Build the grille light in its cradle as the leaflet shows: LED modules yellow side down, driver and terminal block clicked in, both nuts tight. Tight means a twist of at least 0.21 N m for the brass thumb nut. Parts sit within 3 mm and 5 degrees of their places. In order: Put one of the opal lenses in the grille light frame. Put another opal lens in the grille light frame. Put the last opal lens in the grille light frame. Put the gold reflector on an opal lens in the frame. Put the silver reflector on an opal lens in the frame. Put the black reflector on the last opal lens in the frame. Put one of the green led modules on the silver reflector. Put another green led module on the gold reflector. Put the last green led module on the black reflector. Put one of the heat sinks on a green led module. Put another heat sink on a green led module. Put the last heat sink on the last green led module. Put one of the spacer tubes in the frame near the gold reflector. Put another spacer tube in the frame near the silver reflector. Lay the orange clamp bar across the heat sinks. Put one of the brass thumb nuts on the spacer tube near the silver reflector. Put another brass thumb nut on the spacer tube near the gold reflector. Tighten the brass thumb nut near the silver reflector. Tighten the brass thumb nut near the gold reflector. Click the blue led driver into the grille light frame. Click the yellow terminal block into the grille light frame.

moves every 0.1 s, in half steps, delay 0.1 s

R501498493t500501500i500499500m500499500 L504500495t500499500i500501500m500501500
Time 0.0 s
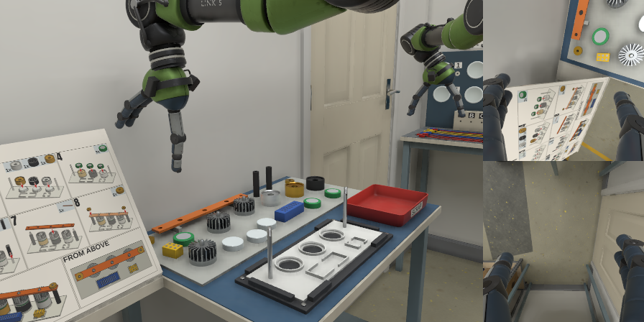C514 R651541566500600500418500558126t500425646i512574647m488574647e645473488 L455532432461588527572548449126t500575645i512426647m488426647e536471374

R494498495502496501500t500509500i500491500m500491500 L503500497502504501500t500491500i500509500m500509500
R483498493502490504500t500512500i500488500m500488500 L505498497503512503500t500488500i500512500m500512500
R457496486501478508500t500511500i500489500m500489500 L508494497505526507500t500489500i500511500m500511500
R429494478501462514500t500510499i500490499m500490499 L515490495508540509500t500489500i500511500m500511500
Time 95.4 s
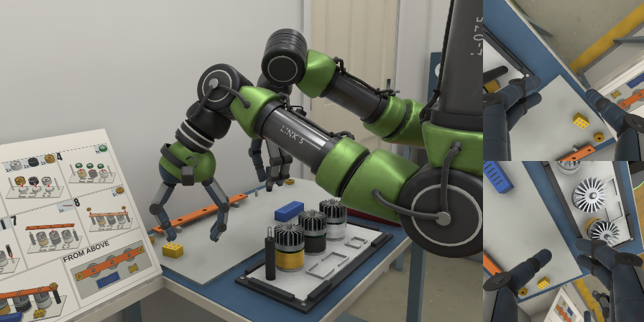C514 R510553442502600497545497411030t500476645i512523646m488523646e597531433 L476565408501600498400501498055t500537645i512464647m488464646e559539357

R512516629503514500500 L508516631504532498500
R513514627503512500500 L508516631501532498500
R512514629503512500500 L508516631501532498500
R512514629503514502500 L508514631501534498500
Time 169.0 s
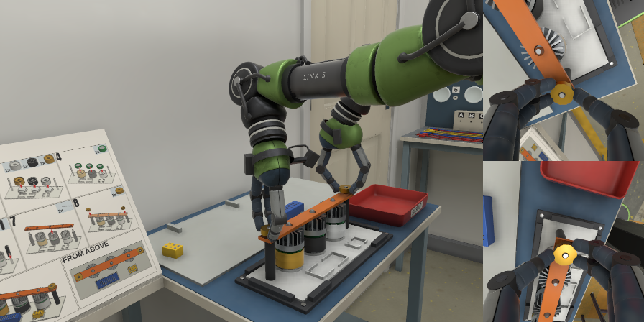C514 R553565460510599496592490461020t500482644i512519646m488518646e648490435 L508566408498599510523510403020t500519645i512482646m488481646e563491354

R502500497500512500500i500478491 L500500497500512500500i500510497
R502500497500548500500t500525488 L500500497500548500500t500487495
R504500498500586500500m500480492 L500500497502586501500
R504500498500612500500t500524488i500479492 L497500498502612501500
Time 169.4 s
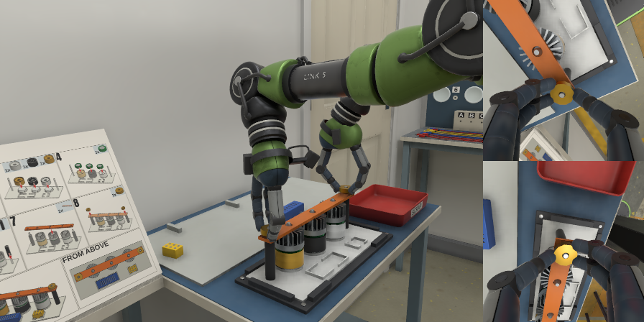C514 R553566460509599495588489453018t500483644i512519646m488517645e647490436 L508566408499599510514510401020t500519645i512482646m488482646e563491354

R504500498500626500500 L497500498502624501500
R505500496503632500500i500480492m500481492 L498500499500628500500
R503500495503632500500 L498500499500630500500
R503500495501632498500 L498500499502630501500
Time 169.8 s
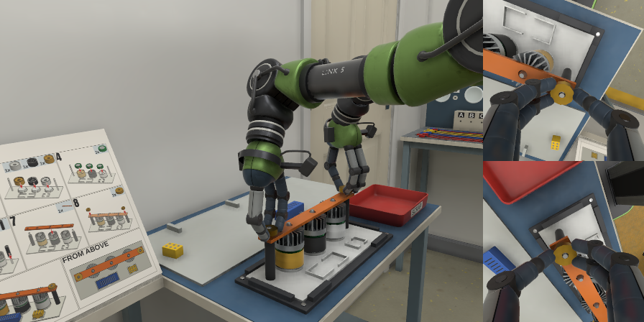C514 R553566461503599489535489407018t500482644i512518646m488517645e643490437 L507566408507599509446511417020t500519645i512483646m488482646e567490349

R503500495501632498500 L500500500502630501500t500488496i500508497m500508497
R503500495501632498500 L500500500503630502500
R502500494501632498500 L500500500503630502500
R502500494500628497500 L503500500503626502500
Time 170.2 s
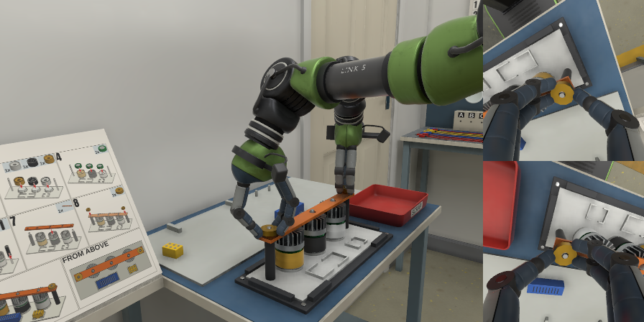C514 R553566461495599490457489410018t500482644i512518646m488517645e635491438 L507566409512599501403512481020t500519645i512483646m488482646e572489343

R502498494500622497500 L503500500502618501500
R502498494500588497500 L500500500502586501500
R501498496501548498500 L500500500504546501500
Rt500524489
